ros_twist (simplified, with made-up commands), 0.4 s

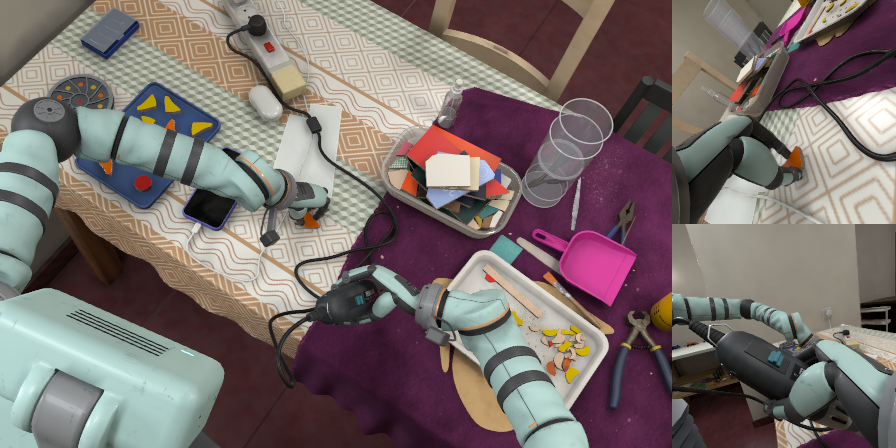R 448 -32 162, -74 49 -47, 46 87 18, 22, tips 10 17 104, 17 56 106, 2 49 104. L 582 132 13, 0 1 -100, -89 45 0, 6, tips 12 -26 105, 13 -53 105, 5 -37 56. Base. Camera 126 -202 1155, 38 23 -90, 63 -77 7

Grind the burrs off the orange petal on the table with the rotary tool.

right_twist: {linear: {x: 0.000, y: 0.000, z: 0.000}, angular: {x: 0.00, y: 0.00, z: 0.00}}
right_gripper: {position: 0.008}
right_thumb: {thumb_x: 0.000, thumb_y: 0.000, thumb_z: 0.000}
right_index: {index_x: 0.000, index_y: 0.000, index_z: 0.000}
right_middle: {middle_x: 0.000, middle_y: 0.000, middle_z: 0.000}
left_twist: {linear: {x: -0.001, y: -0.005, z: 0.000}, angular: {x: -0.01, y: 0.02, z: -1.22}}
left_gripper: {position: 0.000}
left_thumb: {thumb_x: 0.000, thumb_y: 0.000, thumb_z: 0.000}
left_index: {index_x: 0.000, index_y: 0.000, index_z: 0.000}
left_middle: {middle_x: 0.000, middle_y: 0.000, middle_z: 0.000}
cmd_vel: {linear: {x: 0.000, y: 0.000}, angular: {z: 0.000}}
